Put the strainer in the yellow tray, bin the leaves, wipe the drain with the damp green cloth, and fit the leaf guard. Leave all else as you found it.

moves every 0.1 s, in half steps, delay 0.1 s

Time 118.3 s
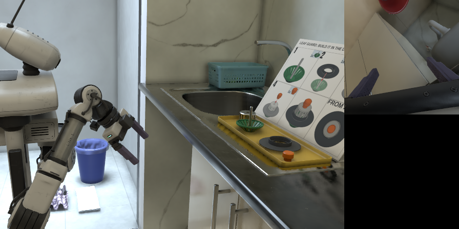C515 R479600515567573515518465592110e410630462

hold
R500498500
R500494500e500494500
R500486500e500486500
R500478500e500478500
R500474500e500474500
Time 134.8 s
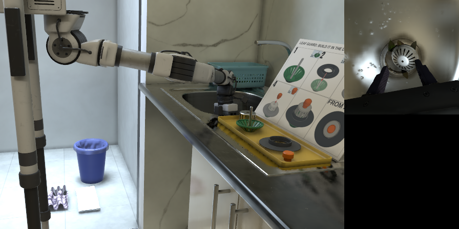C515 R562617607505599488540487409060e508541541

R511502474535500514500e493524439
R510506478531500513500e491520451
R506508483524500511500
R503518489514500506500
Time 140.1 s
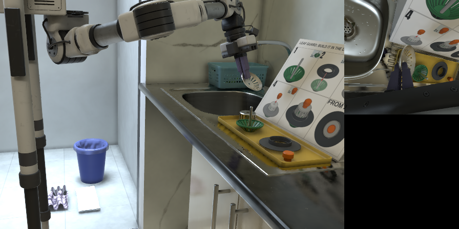C515 R563546542529594482566467433004e487502484

R517502388493494498500e456508451
R518502389493494498500e458506457
R518500386494494497500e458506460
R518502386494494497500e457506461
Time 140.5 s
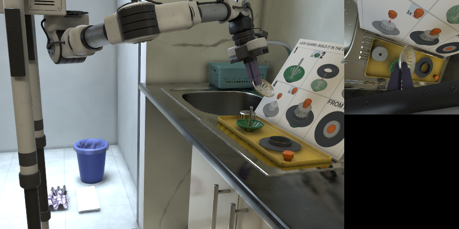C515 R567547518531593479569463438004e478504474

R518502386493492498500e462508467
R517502388493492498500e466510471
R517502388493494498500e470510476
R517502388494494497500e473508479
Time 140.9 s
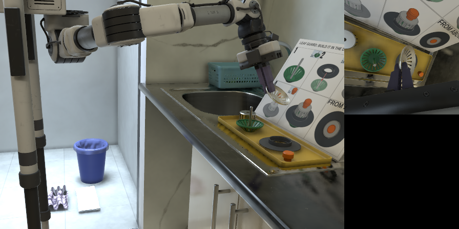C515 R570547495534591477571459443004e471505467

R518502389494494497500
R518510395494494497500
R518526416494496497500
R517542439496498498500
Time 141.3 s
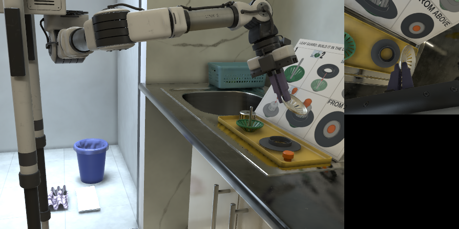C515 R574548472536590476573456448004e466508463

R517554465497498500500e504524499
R517562480e510524502
R516562488
R513560491
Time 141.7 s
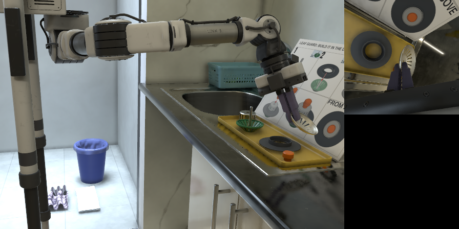C515 R578558463537589474574455450004e467514463

R510546493
R509532495
R509520495
R509518495
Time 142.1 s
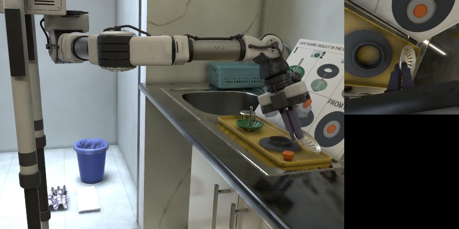C515 R580568461537589474573455449004e469519463

R506512497
R501504499
hold
hold
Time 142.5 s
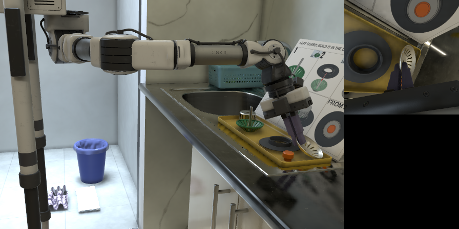C515 R581571460537589474573455450004e470521464

hold
R500500500500500500520
hold
hold
R501500499
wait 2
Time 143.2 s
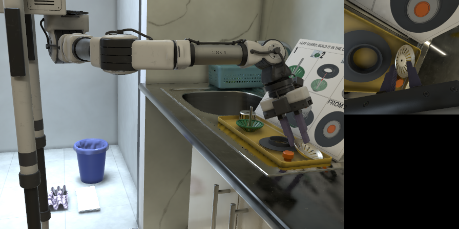C515 R581571460537589474573455450024e470521464

hold
hold
R496488504
R490476507500500500506
R488468508
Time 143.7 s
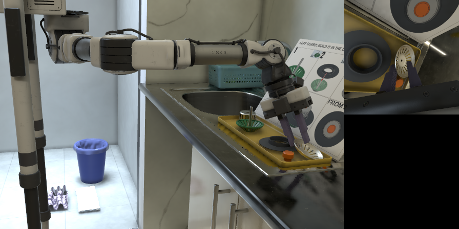C515 R581570460537589474573455450024e469521464

R493464507e493474498
R495450507
R495436513
R491442543504500502500
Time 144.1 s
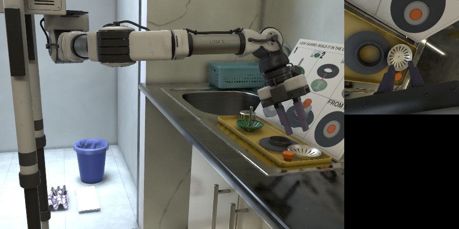C515 R579562462537589474573454450030e468516463

R488460579507498502500
R485482603508498503500e508482509
R483494610508498503500e512488510
R481500612508498503500e512492510
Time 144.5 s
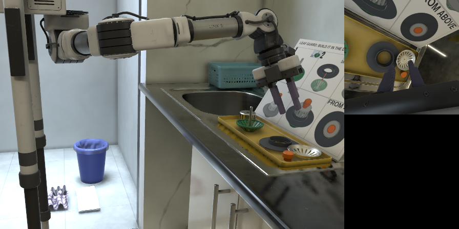C515 R577553475537590478574457449030e469511465

R480504615510498502500e516498512
R482502614510498502500e519498515
R482502614510498502500e526500520
R482500614508498503500e530498524
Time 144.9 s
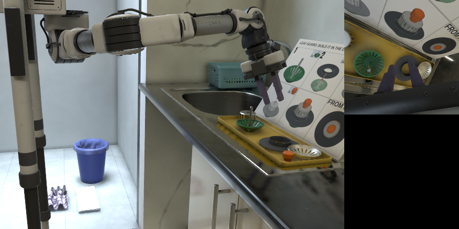C515 R573553499536592484576461447030e472510467

R482500614508498503500e533498527
R482502614508498503500e534496531
R482502614510498502500e535500533
R481500612510498502500e539504537
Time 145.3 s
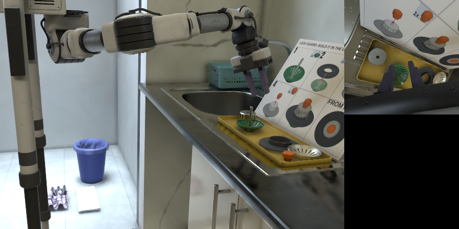C515 R569553522534593490577466446030e479509473

R481500612510498502500e539502540
R481502612508498503500e540500544
R482502614508498503500e540502547
R483504615510498502500e540504550
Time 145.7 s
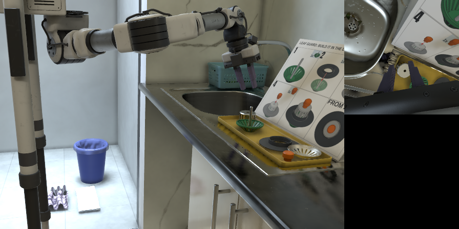C515 R565554546533594496578471445030e487510481

R485510614508498503500e541504557
R488520611506498503500e542506564
R491532606506498503500e541514566
R497550598503498503500e539524567
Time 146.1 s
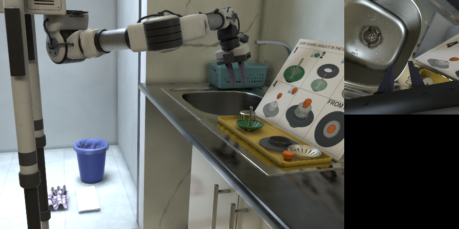C515 R562556569531595501579475444030e496510493

R504564588500500503500e538528571
R509580575496500504500e535532574
R514590560493500504500e528542566
R519598545491500502500e524542565
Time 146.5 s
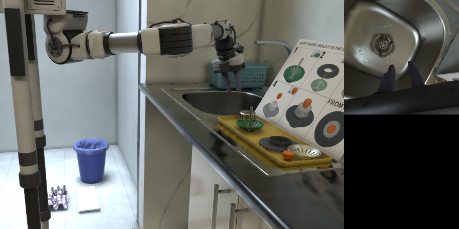C515 R563568588528596501580477445030e503516507

R524604532490500501500e518544559
R527604524489500502500
R526604520489500502500
R525604518489502502500
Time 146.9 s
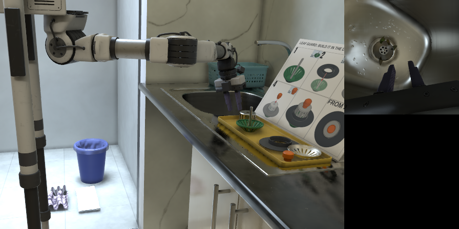C515 R567589596526597494581475446030e508525521

R525596518489502502500e505544568
R521576514490500501500e502532555
R514552509493500501500e499524541
R508528503e499514520
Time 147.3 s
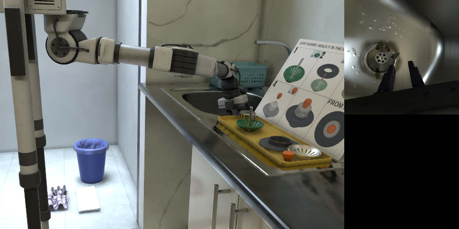C515 R572609599523596486581473448030e509535534

hold
hold
hold
hold
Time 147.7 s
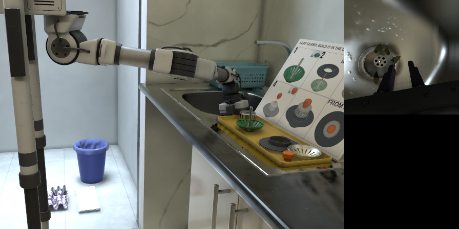C515 R573613600523596485581473448030e509536537

hold
R500522500
R501546501
R501556501
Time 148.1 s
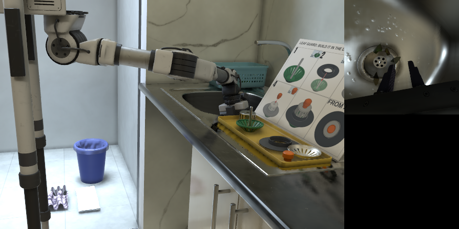C515 R573615600523596485581473448030e509537537

R503548500
R501538499
R500532500
R500522500
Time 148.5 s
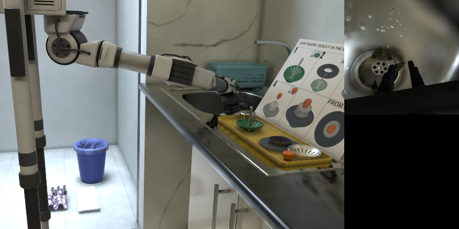C515 R574625600523596485581473448030e508543539

R500514500
R497506500500498497500
R494502503499498496500
R491504505496500496500
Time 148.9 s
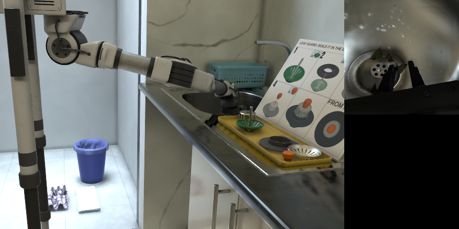C515 R573627600524596485581472448030e507545540

R490504507495500494500e501492507
hold
R497502503
hold
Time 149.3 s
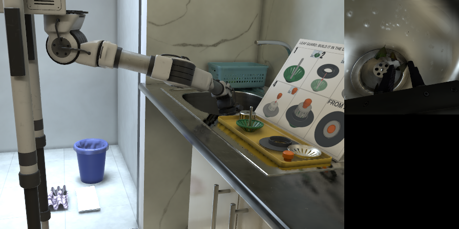C515 R572627601528594482580467449030e508544540

R500502500500500500496
R500502500
hold
hold
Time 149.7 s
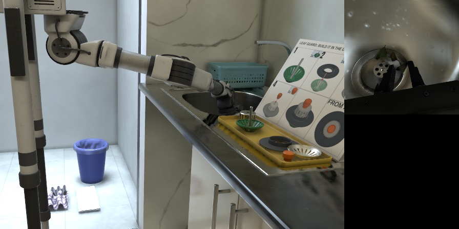C515 R572627601528594482580467449030e508544540

R500502500501500501496
R499502501501500501496
R499502501501500501496
R499504501500500500495
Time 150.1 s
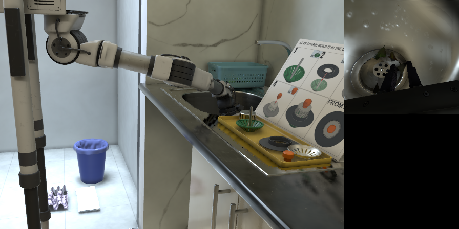C515 R572627601528594482579467449022e508544540

hold
hold
R499504501500500503500
hold
hold
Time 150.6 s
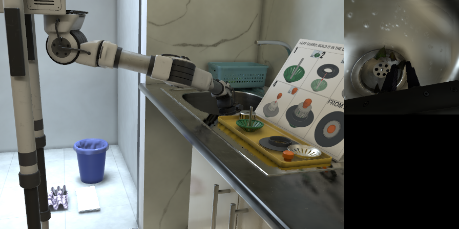C515 R572627601528594482579467449019e508544540

R497502500
hold
hold
hold
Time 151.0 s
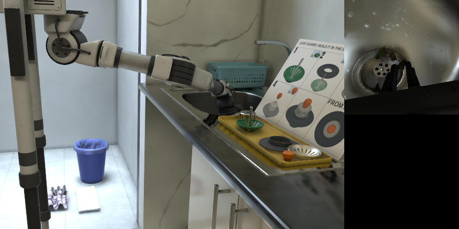C515 R572627601528594482579467449019e508544540

R499498501500500500497
R497490503
R494476503
R493464504
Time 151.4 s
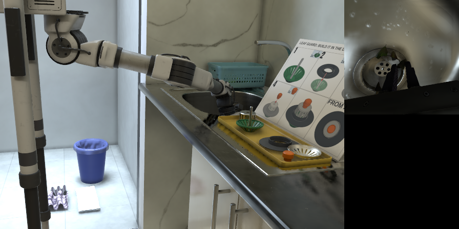C515 R571626601528594482579467449018e508543540

R491458505501500501497
R491462505
R494476503500500500497
R499490501
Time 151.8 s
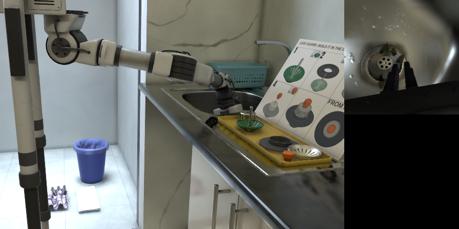C515 R570618602527595483580468449011e508540537

R500500500500500500497
hold
R500500500500500500497
hold
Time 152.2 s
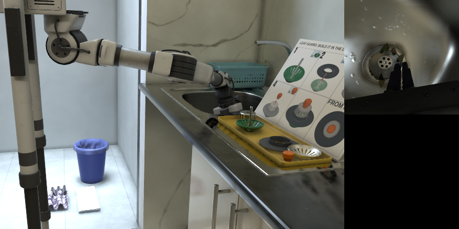C515 R570617602527595483580468449000e508539537

R500500500499498501532
R500500500500492503500
R503500500500482506500e500492494
R504500499501474507500
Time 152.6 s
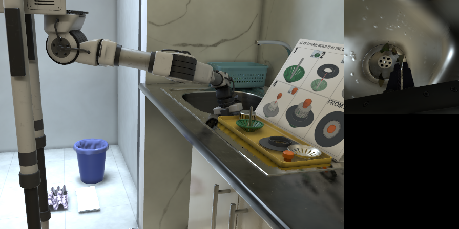C515 R570617602527595484582469452013e508539537

R506500500501470510500
R503500500501468510500
R503500500501468507500
R504500499503466506500
